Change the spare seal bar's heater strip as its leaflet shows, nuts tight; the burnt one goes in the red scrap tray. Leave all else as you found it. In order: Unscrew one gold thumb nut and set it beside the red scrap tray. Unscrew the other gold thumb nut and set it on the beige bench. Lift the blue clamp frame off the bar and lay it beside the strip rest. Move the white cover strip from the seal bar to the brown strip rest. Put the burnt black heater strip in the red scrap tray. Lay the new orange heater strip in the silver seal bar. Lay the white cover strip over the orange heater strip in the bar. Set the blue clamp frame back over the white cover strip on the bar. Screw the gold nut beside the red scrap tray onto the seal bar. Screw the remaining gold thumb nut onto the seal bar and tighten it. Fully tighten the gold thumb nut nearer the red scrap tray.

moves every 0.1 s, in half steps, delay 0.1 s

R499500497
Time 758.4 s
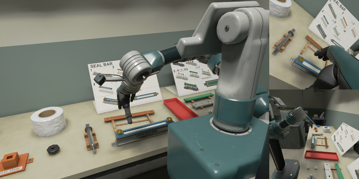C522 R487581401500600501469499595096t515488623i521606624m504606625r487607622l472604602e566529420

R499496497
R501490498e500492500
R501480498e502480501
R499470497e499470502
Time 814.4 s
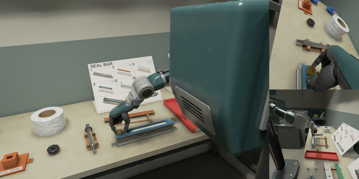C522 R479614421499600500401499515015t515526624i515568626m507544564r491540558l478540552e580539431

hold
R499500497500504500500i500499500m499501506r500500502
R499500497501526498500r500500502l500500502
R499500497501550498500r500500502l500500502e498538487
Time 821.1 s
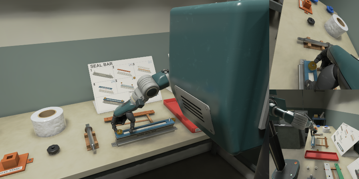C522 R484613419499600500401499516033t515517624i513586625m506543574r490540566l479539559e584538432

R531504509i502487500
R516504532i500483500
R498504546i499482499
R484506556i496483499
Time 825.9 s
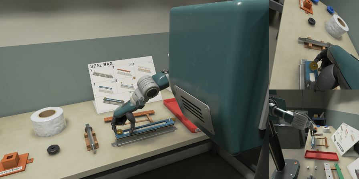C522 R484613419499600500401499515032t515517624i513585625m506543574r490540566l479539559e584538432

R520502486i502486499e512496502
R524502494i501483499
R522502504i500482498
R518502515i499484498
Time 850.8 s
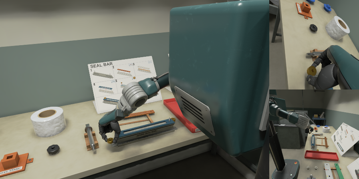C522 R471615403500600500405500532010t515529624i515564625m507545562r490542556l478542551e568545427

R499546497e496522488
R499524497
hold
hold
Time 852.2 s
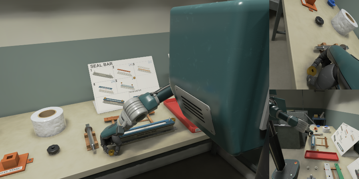C522 R471627403500600500405500532010t515529624i515564625m507545562r490542556l478542551e567552424

R501500498
hold
hold
hold
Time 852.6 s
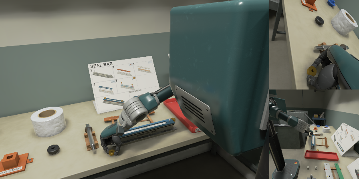C522 R471627403500600500405500532011t515529624i515563625m507545562r490542556l478542551e567552424

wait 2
Rt500509498i501491498
Rt500501500i500499500
Rt500499500i500501500
R499500497t500499500i500502500
Rt500498500i500502500
Rt500498500i500503500
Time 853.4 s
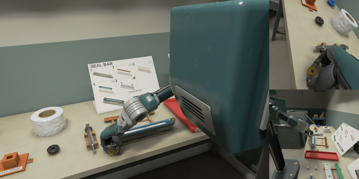C522 R471627403500600500405500532013t515527624i515565625m507545562r490542556l478542551e567552424

Rt500495500i500505500m500499504r500498502l500499502
Ri500506500m500499506r500498506l500498505
Rt500497500i500505500l500499504
Ri500502500m500500506l500499502
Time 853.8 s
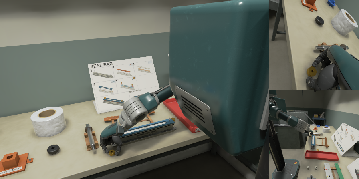C522 R471627403500600500405500532019t515523624i515570625m507544566r490541558l478540553e567552424

R501492498i500499500m500500505r500500502l500500502
R501476498i500499500m500499505r500500502
R501456498t500501500m499500502r500500502
R499436497m499500502r500500502l501500502
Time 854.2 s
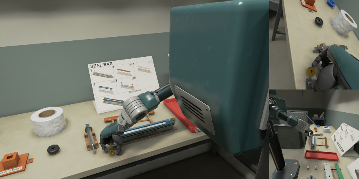C522 R471624403500600500405500532020t515522624i515571625m507544573r490540563l478540557e568549425

R498432499r500500502e498456518
R499444497m500500501r500500502
R499464497l500500501
R501484498
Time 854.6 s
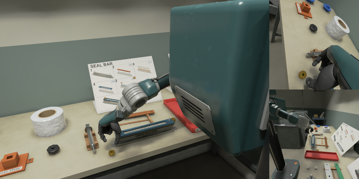C522 R471612403500600500405500532019t515523624i515571625m506544574r490540565l479540558e568543428

hold
Rl500499501
R499500497
Rt500499500i500501500
Rt500493502i501509502m500500510
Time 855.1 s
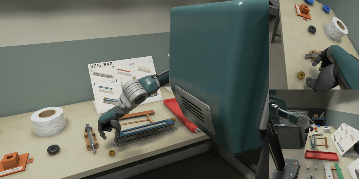C522 R471610403500600500405500532019t515523624i515571625m506544574r490540566l478539560e568542428

Rt500481502i502520502m499507530
Rt500471500i505528500m498534547
Rt500473497i505524497m498557540
Rt500482496i506515497m501553520
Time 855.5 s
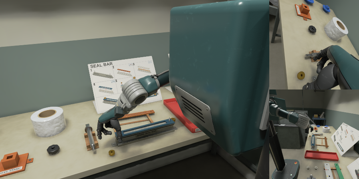C522 R471610403500600500405500532076t515496625i520600626m504573622r490540566l478539560e568542428

Rm502533503
Rm502513499
hold
hold
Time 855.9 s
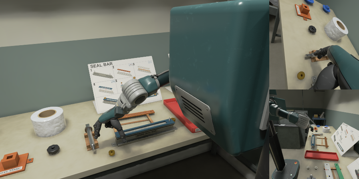C522 R471610403500600500405500532096t515488623i523606624m506606625r490540566l478539560e568542428

R512498509500510500500t500508502i500498501m500498500
R527496520500520500500t500514502i500492501m500492500
R540496532500528500500t500517501i500488501m500488500
R545494535501532498500t500513500i500488500m500488500
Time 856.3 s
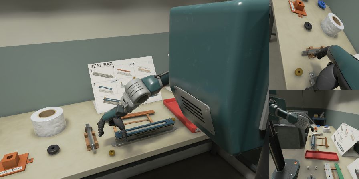C522 R475609406500600500409500541088t515497625i523600626m506601625r490540566l478539560e571543429

R546494538501534498500t500510500i500489500m500488500e538502506
R546494538500534500500t500507500i500489500m500488500e538498506
R548494539500536500500t500508500i500488500m500488500
R548494539501536498500i500501500m500501500
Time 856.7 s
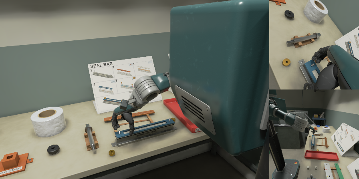C522 R487608416499600500425500566057t515511624i523583626m506584625r490540566l478539560e582544430

R546494538501534498500t501511499i500499500m500499499r500500498l501501498
R546494538501534498500t500501500i500497500m500496500r499500500l501500500
R546494536499534497500t500502500m500494500r500500499l501500500e531494503
R545496535499534497500t500496501i500499500m500499501r500500501l500500501
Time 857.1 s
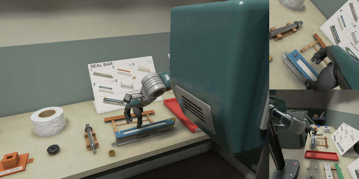C522 R497606423500600500442500581048t515518624i523581626m506581625r490540565l479539559e588545429

R539498533501534498500t500500501i500499500m500499500
R533504527501532498500t500498500
R523512519500520500500
R517518513
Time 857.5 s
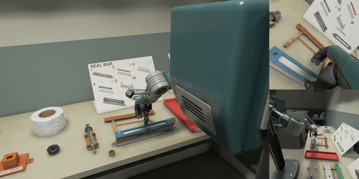C522 R505607431500600499464501593049t515515625i523579626m506579625r490540566l479539560e594546429

R509514505
hold
hold
hold
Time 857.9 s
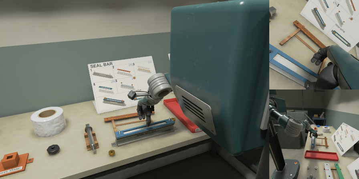C522 R507609432500600499464501593050t515515624i523579626m506579625r490540566l479539560e595547428

R499510496
R502522494
R502528494
R500528494502502501500e497508497
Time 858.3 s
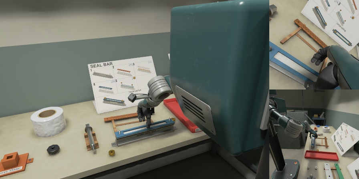C522 R507612431500600499464501593050t515515624i523579626m506579625r490540566l479539560e595548428

R499526496e497508497
R499522497
R499512497
hold
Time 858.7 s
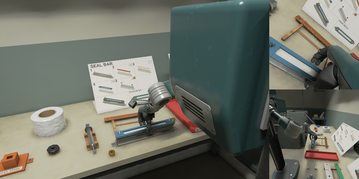C522 R507617431500600500465500594050t515515624i523579626m506579625r490540566l479539560e595550427

hold
Rt500505500i500495500m500495500
hold
Rt500505500i500495500m500495500
Rt500504500i500494500m500495500
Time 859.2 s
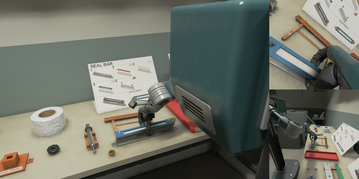C522 R507618431500600500465500594041t515518624i523575626m506575625r490540566l479539560e594550427

R499500497t500504500i501494500m500495500
Rt500499500i500497500m500495500
Rt500505499i500497499m500498499
Rt501514497i499494498m500495498r500500498l500500498
Rt502524494i499490497m500492496r500500497l501500497
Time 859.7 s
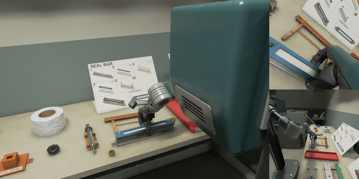C522 R507618431500600500465500594036t515520624i524571625m506571625r490540566l479539559e594551427

Rt502524494i499489497m500491497
Rt502524494i499488497m500490497r500500497l501501497
Rt502523494r500500497
Rl500500498
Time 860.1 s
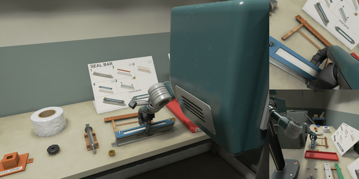C522 R507618431500600500465500594035t515521624i524571625m507571625r490540562l479540556e594551427

Rr500500497l500500498
hold
R499496497r500501497l500501498
R499492497
R499488497
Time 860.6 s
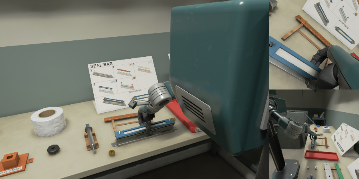C522 R507617431500600500465500594035t515521624i524571625m507571625r490541558l479540553e594550427

R499486497r500501498l500501498
R499486497
R498490499
Rr499502499
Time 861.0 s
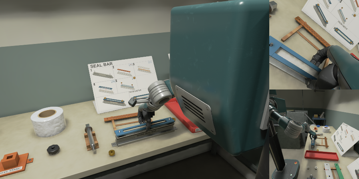C522 R507615431500600500465500594035t515521624i524571625m507571625r490542556l478541551e595550427

R501498498
hold
hold
hold
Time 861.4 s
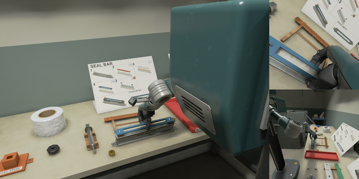C522 R507615431500600500465500594035t515521624i524571625m507571625r490543556l478542551e595549427

R499498497
R498492499
R498488499
R499488497
R499488497
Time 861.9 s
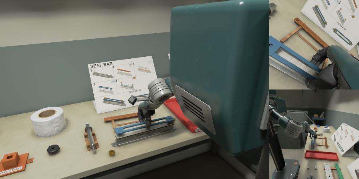C522 R507613431500600500465500594035t515521624i524571625m507571625r490543556l478542551e595549427

R499486497
R499488497
R499492497
hold
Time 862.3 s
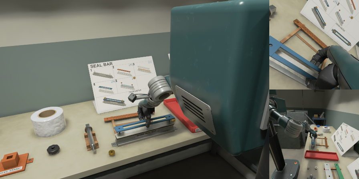C522 R507611431500600500465500594035t515521624i524571625m507571625r490543556l478542551e595548428

hold
hold
R498482499
R492464504e494476511
